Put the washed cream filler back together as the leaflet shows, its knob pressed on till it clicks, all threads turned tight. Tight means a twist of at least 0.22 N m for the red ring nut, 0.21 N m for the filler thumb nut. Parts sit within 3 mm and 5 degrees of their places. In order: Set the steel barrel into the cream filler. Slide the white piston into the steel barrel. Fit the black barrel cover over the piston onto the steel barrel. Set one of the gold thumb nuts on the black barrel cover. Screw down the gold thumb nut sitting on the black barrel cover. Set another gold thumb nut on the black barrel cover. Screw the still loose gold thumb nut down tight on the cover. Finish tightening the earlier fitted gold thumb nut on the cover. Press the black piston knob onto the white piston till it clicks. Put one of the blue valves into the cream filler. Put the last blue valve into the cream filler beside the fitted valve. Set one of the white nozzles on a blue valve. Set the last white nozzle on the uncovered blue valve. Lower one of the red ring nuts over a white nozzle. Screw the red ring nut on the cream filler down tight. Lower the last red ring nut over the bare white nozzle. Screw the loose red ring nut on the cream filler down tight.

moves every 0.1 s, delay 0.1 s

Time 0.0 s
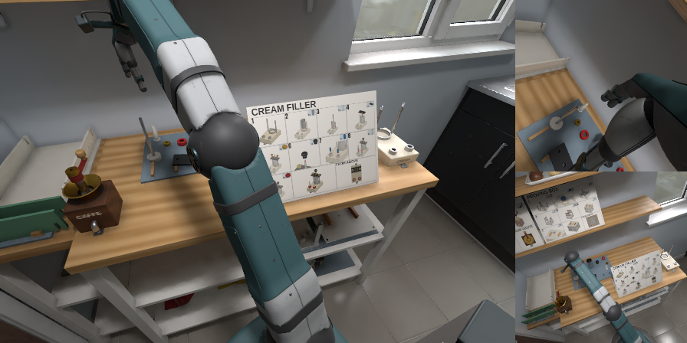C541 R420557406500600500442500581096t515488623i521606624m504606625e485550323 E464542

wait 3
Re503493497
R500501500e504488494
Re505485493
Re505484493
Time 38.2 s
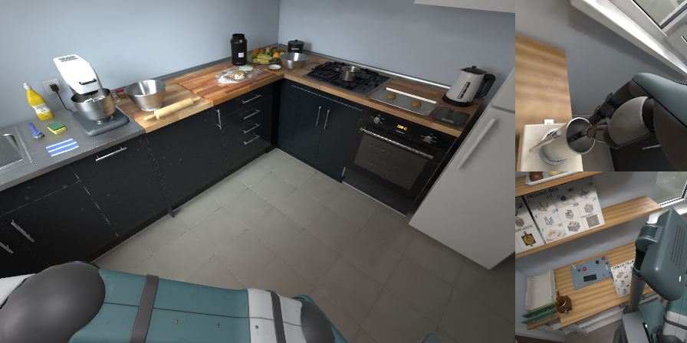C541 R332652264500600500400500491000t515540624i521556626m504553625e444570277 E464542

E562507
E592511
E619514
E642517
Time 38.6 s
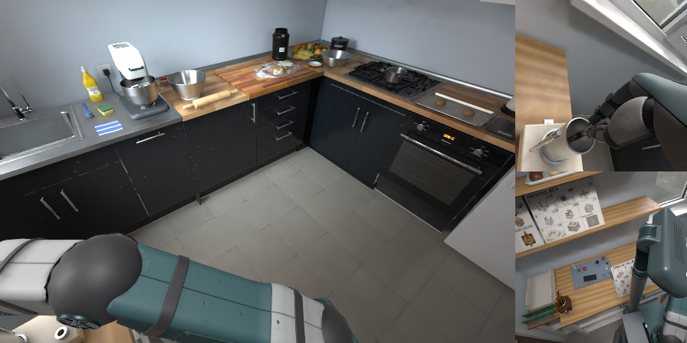C543 R342651297500600500401500512000t515540624i521556626m504553625e454570287 E476543

E660519
E671520
E674521
E671520
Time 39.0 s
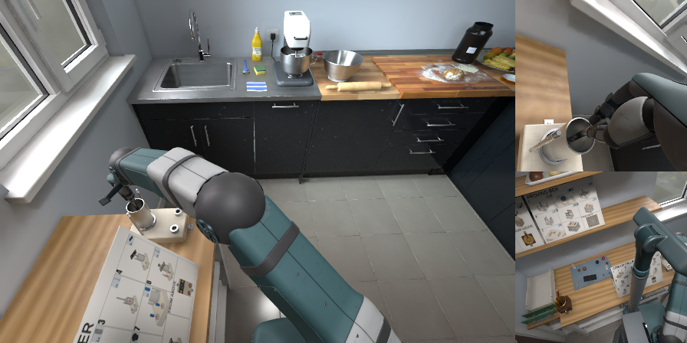C547 R409650377500600500427500568000t515540624i521556626m504553625e494569302 E512547

E660519
E644517
E621514
E594511
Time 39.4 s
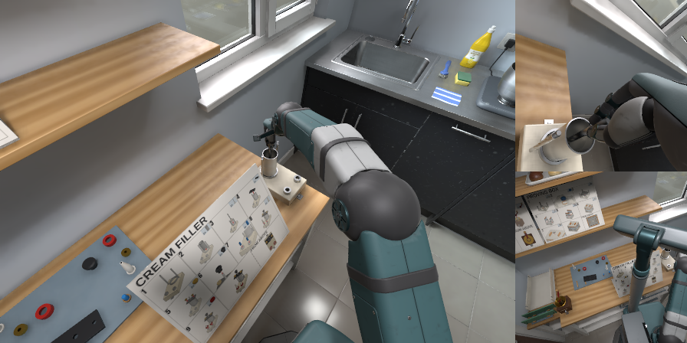C552 R531649399500600500494500600000t515540624i521556626m504553625e542567287 E556553

E562507
hold
hold
hold
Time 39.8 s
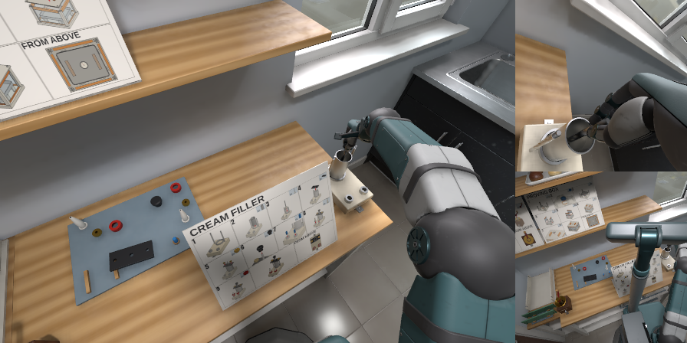C554 R573648385500600500520500598000t515540624i521556626m504553625e554567274 E571554

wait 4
Rt501505498i500496498m500499499
Rt501500500i500499500m500499500
Rt500498500i500502500m500502500
Rt500496500i500504500m500505500
Rt500490500i500511500m500508499
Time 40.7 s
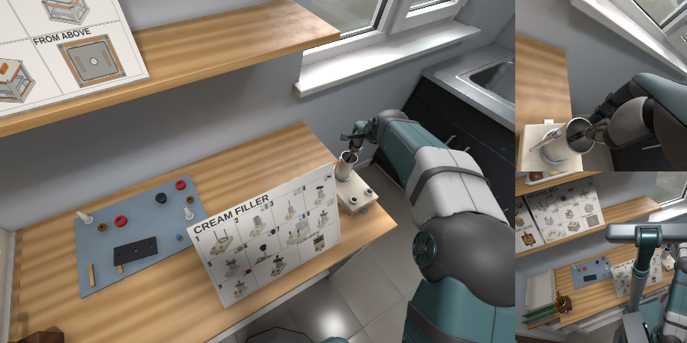C554 R575648384500600500521500598003t515537625i521557626m504554625e554567273 E572554

Rt500478500i499523499m500521500
Rt500470500i500527500m500530501
Rt500472500i500526500
Ri500516500m501518500
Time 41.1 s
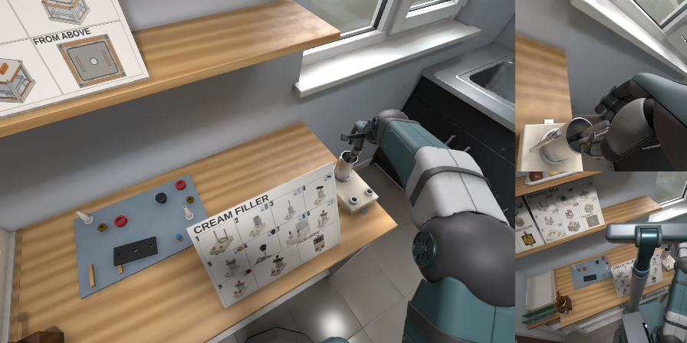C554 R575648384500600500521500598053t515513625i521582626m503579626e554567273 E572554

Rm501510499
hold
Rm500503500
hold
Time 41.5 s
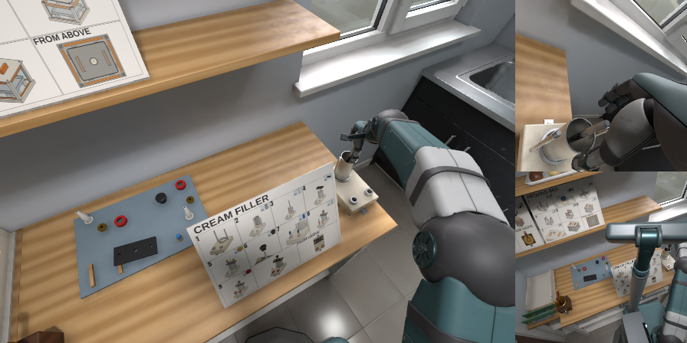C554 R575648384500600500521500598078t515500625i521593626m504593625e554567273 E572554

hold
R500494499
R500482499
R500475500500501501500
R501474500500503502500
R501483500501505503500
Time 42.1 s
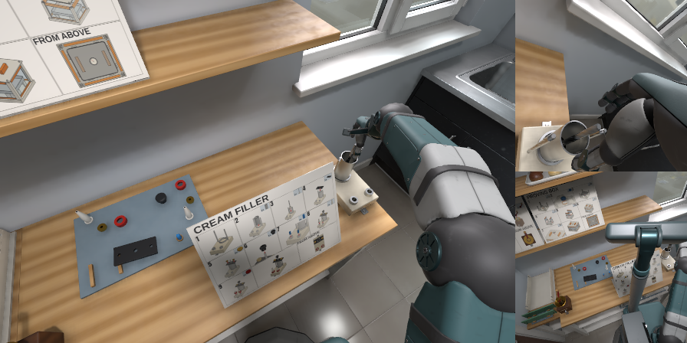C554 R575642384500600500522500598078t515500625i521593626m504594625e554565271 E572554

R501493500501506504500
R501500499501506505500
R501502499501507505500
R501502499501505504500
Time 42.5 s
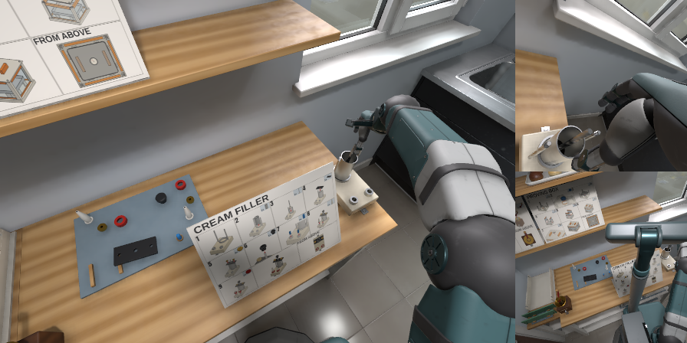C554 R575638384495600502530500596078t515500625i521593626m504594625e554564270 E572554

hold
hold
R500500500
hold
B496500503
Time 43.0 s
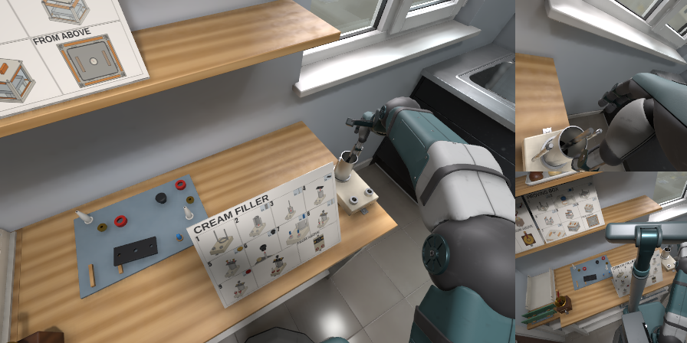C554 R575639383491600503534500594078t515500625i521593626m504594625e554564270 E572554

B484500511
B467499523
R495498499 B454499533
B448498537
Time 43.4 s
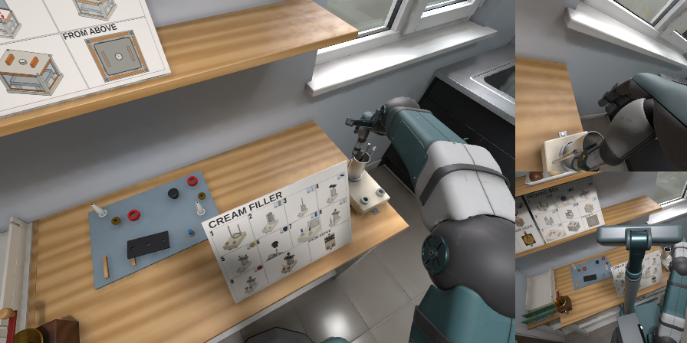C554 R574639383491600503534501594078t515500625i521593626m504594625e554564270 E572554

B451498535
B461499528
B477500515
R505501500 B488500506
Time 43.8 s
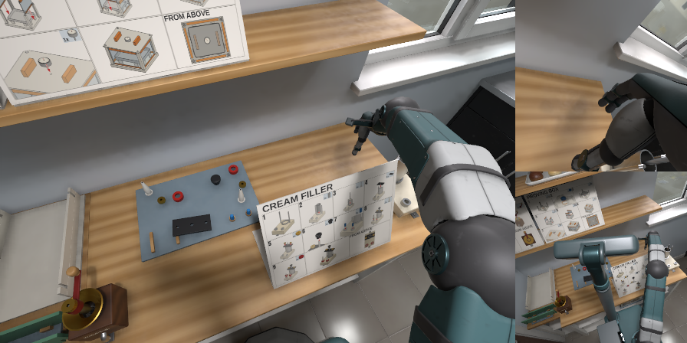C554 R575638383492600503534500594078t515500625i521593626m504594625e557564271 E572554

B485500503
B472500504
B456500507
B446499509
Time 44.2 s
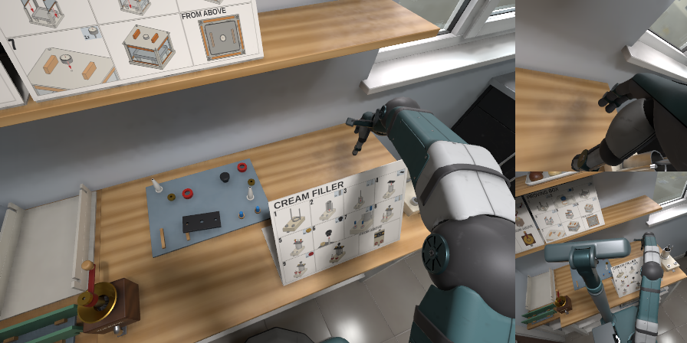C554 R575639383491600502534501594078t515500625i521593626m504594625e556564271 E572554

B441499510
B442499508
B447500507
B457500506
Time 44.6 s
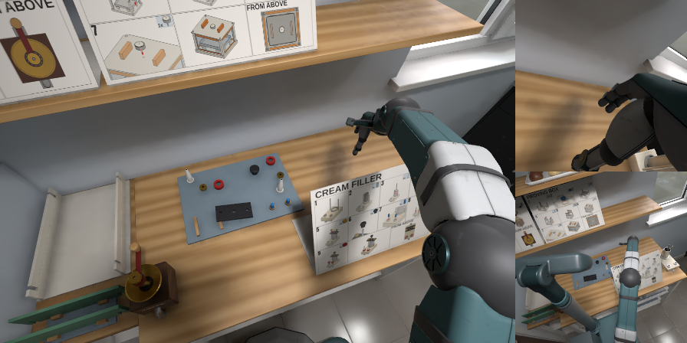C554 R575639383492600503534500594078t515500625i521593626m504594625e557564271 E572554

B471500505
B487500503
hold
hold
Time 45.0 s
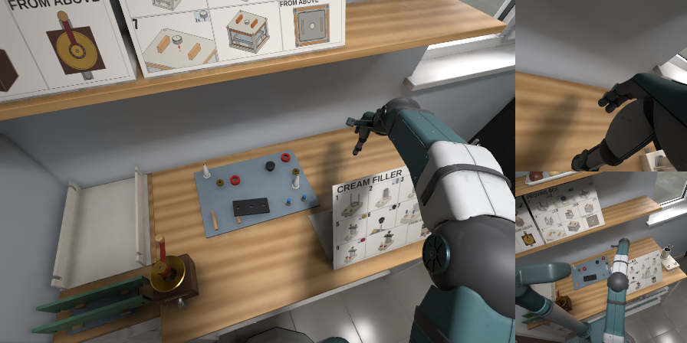C554 R576639383492600503534500594078t515500625i521593626m504594625e555564270 E572554

hold
hold
hold
hold
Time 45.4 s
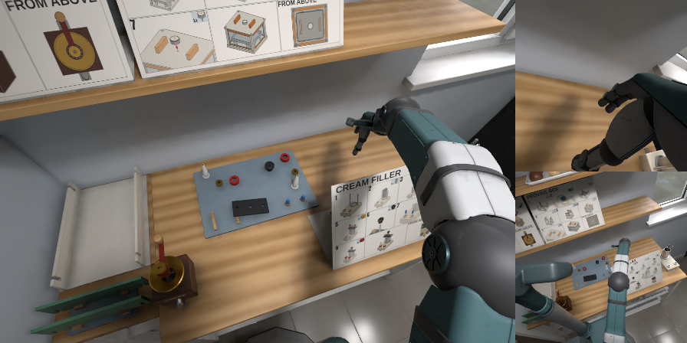C554 R575639383492600503534500594078t515500625i521593626m504594625e554564270 E572554

hold
hold
R488505495500498500500
R475512490500496500500
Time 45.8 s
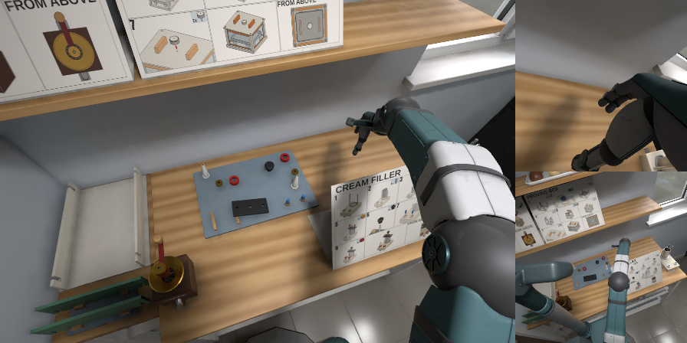C554 R575639383492600503534500594078t515500625i521593626m504594625e554564270 E572554

R459518485500494500500
R449522481500493500500
R443526478500491500500
R441527478500491500500
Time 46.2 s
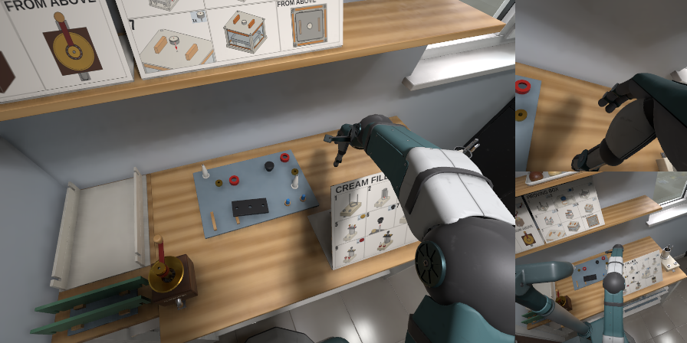C554 R558647377491600502525500597078t515500625i521593626m504594625e549559267 E572554

R440526478500491500500
R439527478500490500500
R439527478500490500500
R440526479499490500500
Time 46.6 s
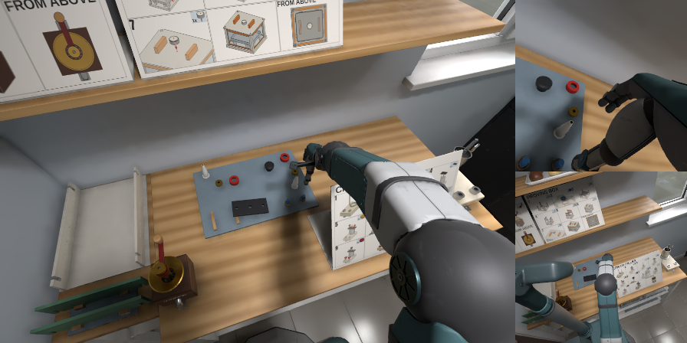C554 R531660367491600501509499600078t515500625i521593626m504594625e538556265 E572554

R440526478499490500500
R440526478500489500500
R441526478500489500500
R444525480500490501500
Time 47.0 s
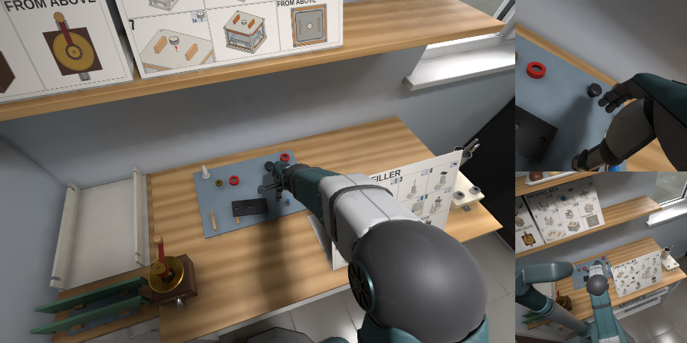C554 R510669359492600500496500600078t515500625i521593626m504593625e531557266 E572554

R455519484500492501500
R469513488500495501500
R483506493500497500500
R493502497
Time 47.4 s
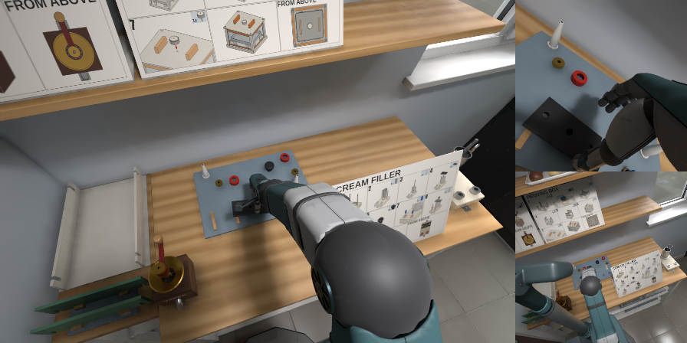C554 R493677353491600499485500599078t515500625i521593626m504593625e522560267 E572554

hold
hold
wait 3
R499500500
hold
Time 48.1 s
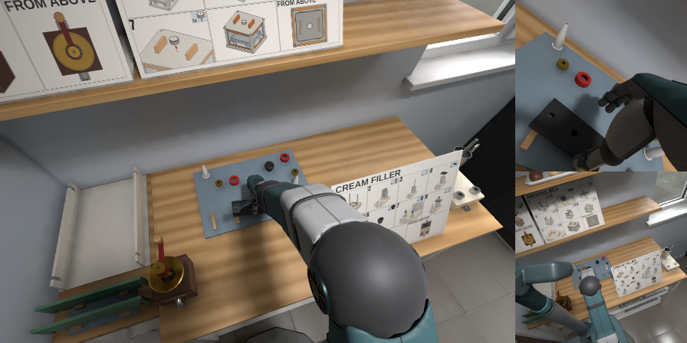C554 R493677353491600499485500599078t515500625i521593626m504593625e522560267 E572554

hold
hold
R496509499500500500500t500504500i500496500m500495500
R492518499500499500500
R492524500i500496500
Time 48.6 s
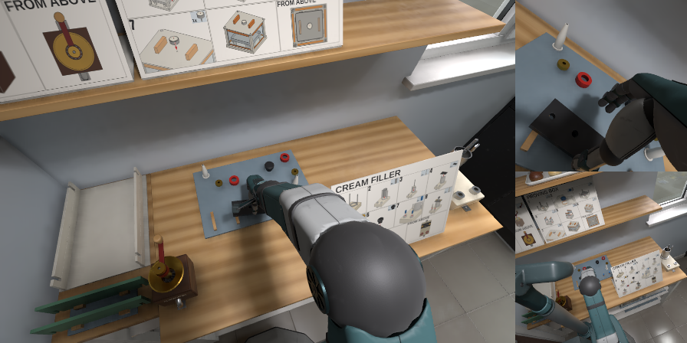C554 R492678353491600499485500599077t515501625i521593626m504593625e521561268 E572554

R495524501t500501500i501500500m500499500
R498522500t500505500i500497500m500498500
R500518499t500501500i500499500m500499500
R500510499500500500500t500505500i500497500m500498500
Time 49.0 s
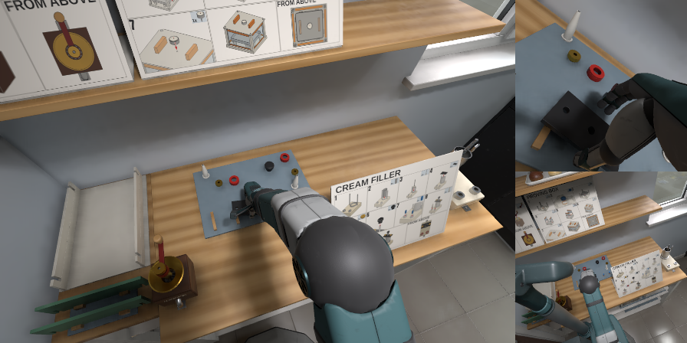C554 R490688353491600498484500599070t515505625i521589626m504589625e519567272 E572554

R500503500t500499500i500500499m500501500
Ri500501500m500501500
Ri500501500
Rt500503500i500494500m500495500
Ri500495500
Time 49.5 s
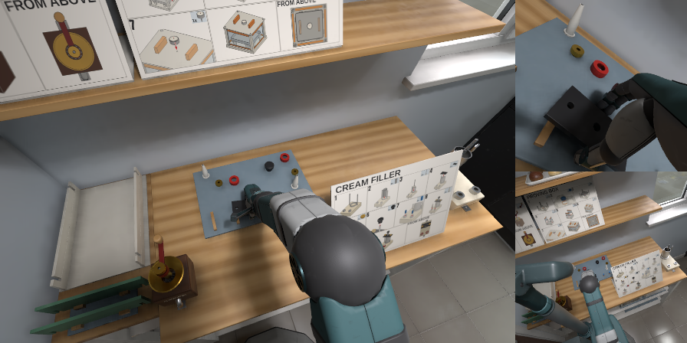C554 R490690353491600498484500599068t515506625i521589625m504588625e519569273 E572554

Ri500495500m500495500
Rt500503500i500495500m500495500
Rt500503500i500495500m500495500
Rt500503500i500495500m500495500
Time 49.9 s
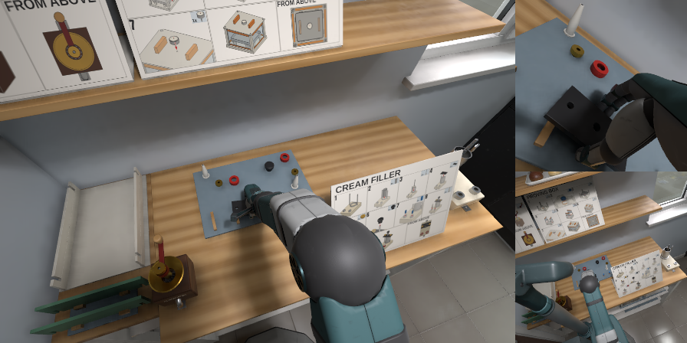C554 R490690353491600498484500599058t515509625i521582625m504583625e519569273 E572554

Rt500499500i500499500m499500500
Rt500506500i500497500m500499500
Rt500513499i500493499m500497499
Rt501517498i500491499m500495499
Ri500491499
Rt501517498i500488499m500492499
Rt501516498
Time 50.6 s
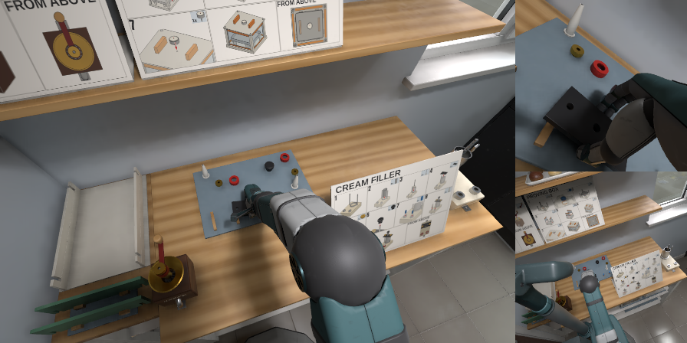C554 R490690353491600498484500599053t515511624i521579625m504580625e519569273 E572554

hold
hold
R500488499
R499475499
R497462496501498499500
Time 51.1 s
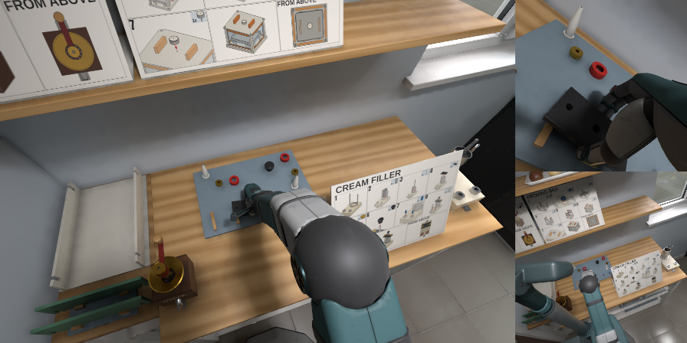C554 R490687352491600498484500599053t515511624i521578626m504579626e519568272 E572554

R495456493500496498500
R492449491500495497500
R491446489500494497500
R490444488501493497500
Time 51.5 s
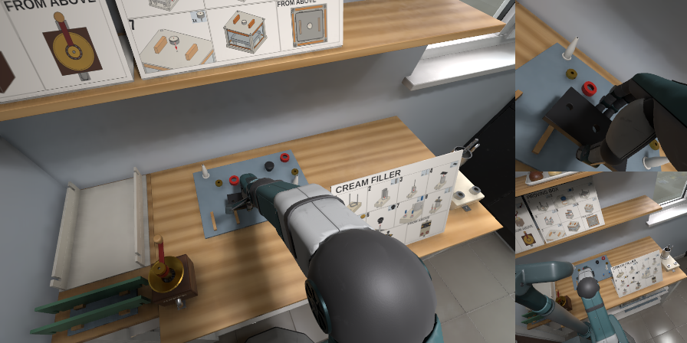C554 R488669350494600499478500598053t515511624i521578626m504579626e520557264 E572554

R489444488501493497500
R489444488500493497500
R489447488500494497500
R491456490500495498500
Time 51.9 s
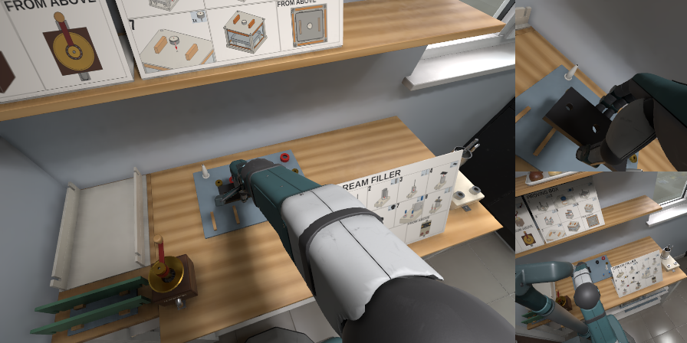C554 R484646345498600500469500595053t515511624i521578626m504579626e522546251 E572554

R493468493500496498500
R496483497
hold
hold
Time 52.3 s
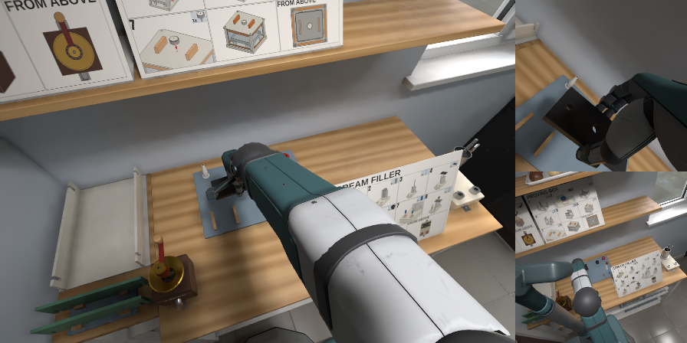C554 R482635343500600500464500593053t515511624i522578626m504579626e524541244 E572554

hold
hold
B503500500
B508500499
B515500499
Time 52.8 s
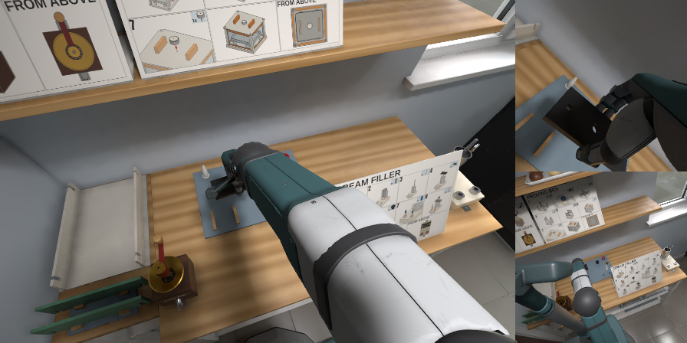C554 R482635343500600500464500593053t515511624i522578626m504579626e524541244 E572554

B522500498
B528500498
B534500497
B540500497
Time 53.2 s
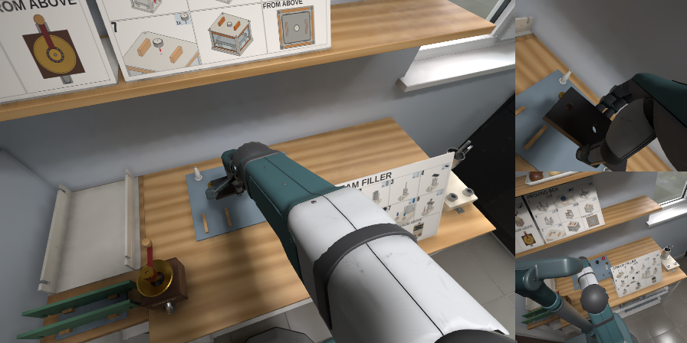C554 R482635343500600500464500593053t515511624i522578626m504579626e524541244 E572554

B545500496
B550500496
B555500495
B560500495
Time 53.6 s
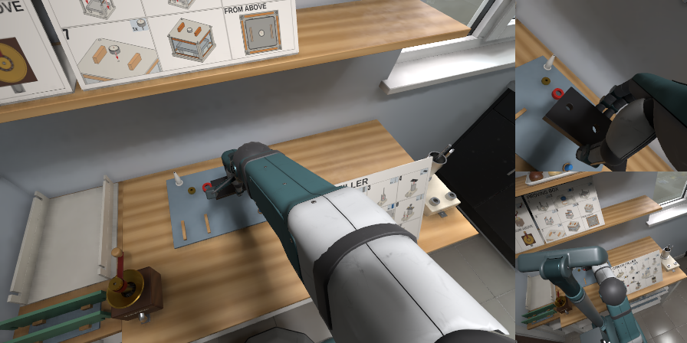C554 R482635343500600500464500593053t515511624i522578626m504579626e527541245 E572554

B563500495
B567500495
B570499495
B573499495
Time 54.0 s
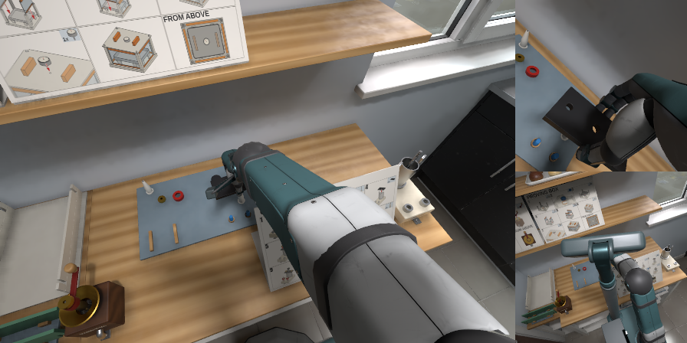C554 R482635343500600500464500593053t515511624i522578626m504579626e528541245 E572554

Rt502518498i499490498m500494498 B575500496
B576500496
B577499494
B577499494
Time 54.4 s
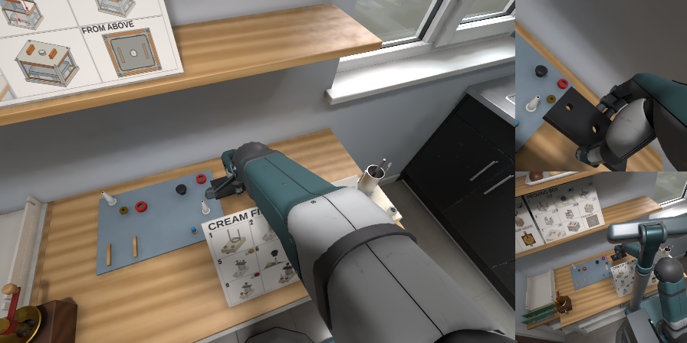C554 R482635343500600500464500593053t516511624i521578625m504579625e524541244 E572554

B578500496
B577500496
B575500494
B573499494
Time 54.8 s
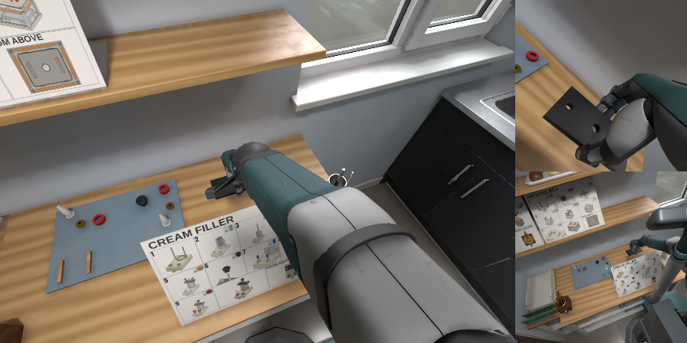C554 R481635343500600500464500593053t516511624i521578625m504579625e527541245 E572554

B571500495
B568500496
B565500496
Rt500517498 B561500495
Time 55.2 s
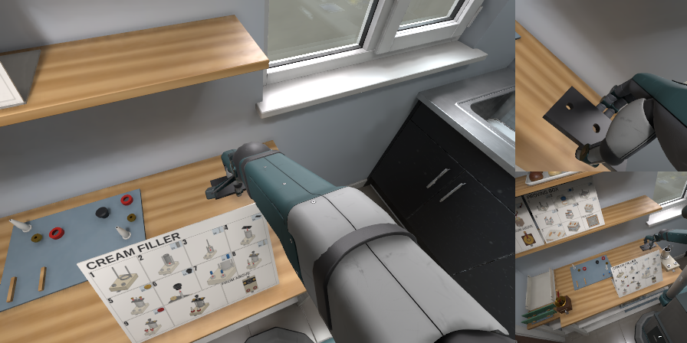C554 R481635343500600500464500593053t516511624i521578625m504579625e523541244 E572554

B557500496
B553500496
B548500496
B542500496
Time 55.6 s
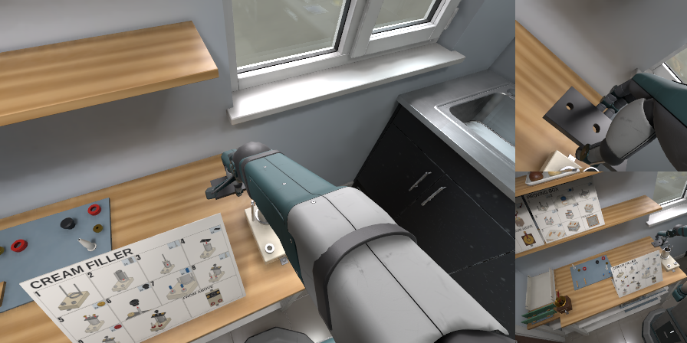C554 R481635343500600500464500593053t516511624i521578625m504579625e523541244 E572554

B536500497
B530500498
B524500498
B518500498
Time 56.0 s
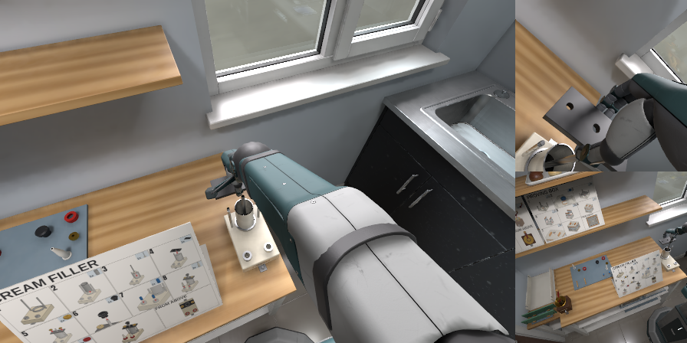C554 R481635343500600500464500593053t516511624i521578625m504579625e523541244 E572554

B512500499
Rt499517498m501495499
hold
hold
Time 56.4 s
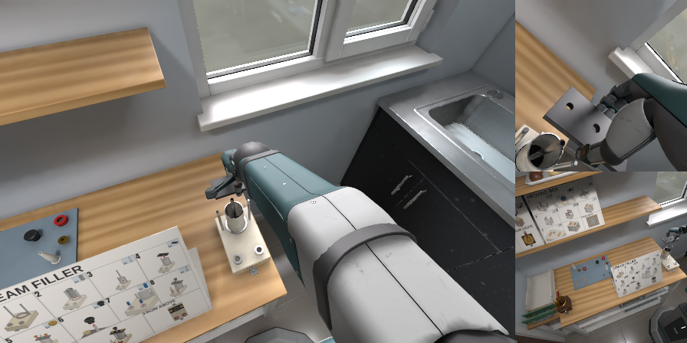C554 R481635342500600500464500593053t516511624i521578625m504579625e523541244 E572554

R497500490500499500500 B500500500
R496501482500498500500
R495501478500497500500
R494501481500497500500
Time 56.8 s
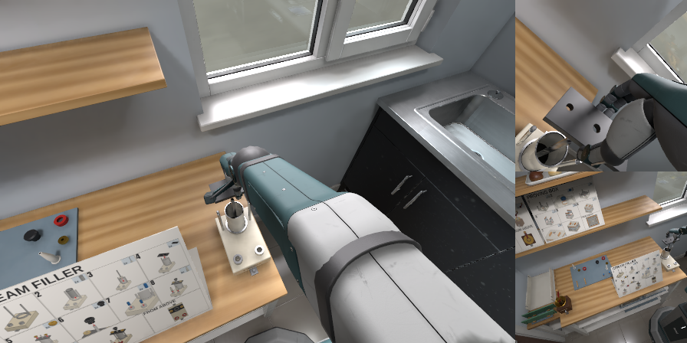C554 R480635339500600500463500593053t514511624i521578625m505579625e524540241 E572554

R496500489
hold
hold
Rt502517498m500494499
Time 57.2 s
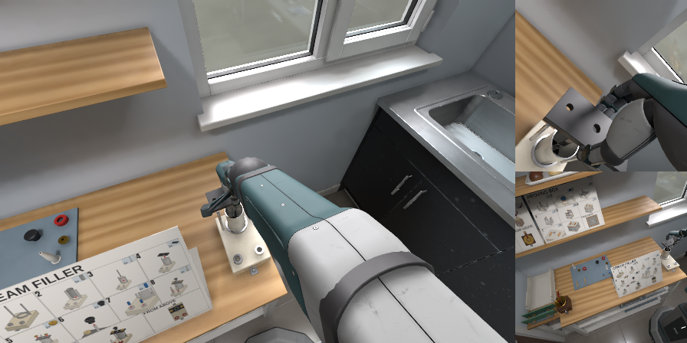C554 R479635334500600500461500592053t514511624i521578625m505579625e524539239 E572554

R500501500
R500507500500501501500
R500514501500502501500
R500516500
R500514500
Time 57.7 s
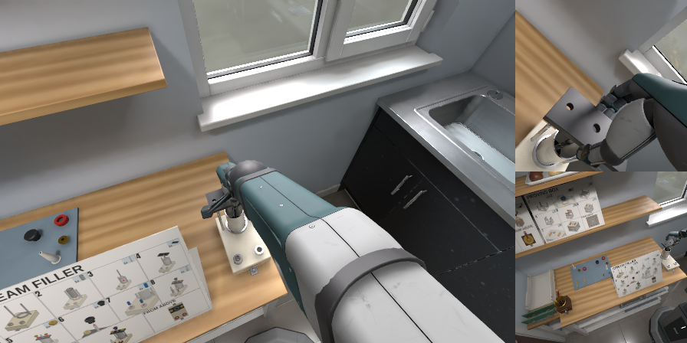C554 R479638334499600500462500592053t515511624i521578625m504579625e524539240 E572554

R500514500
R500517500
R500518500
R500514500
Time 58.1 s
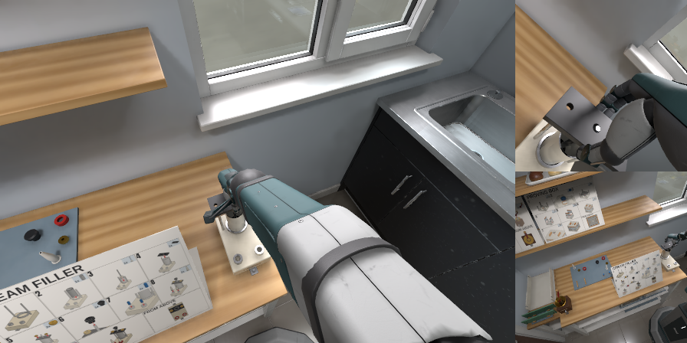C554 R479645334499600500462500593053t515511624i521578625m504579625e522541243 E572554

R500508499
hold
hold
hold
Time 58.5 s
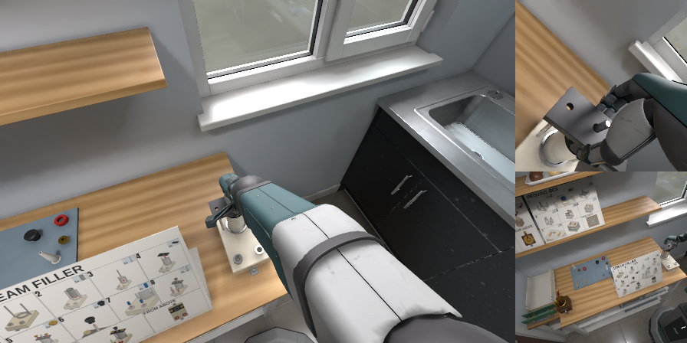C554 R479649334499600500462500593053t515511624i521578625m504579625e521543245 E572554

R501504500501500500500
R502508501
R502512501501500500500
R501514500
R500514499
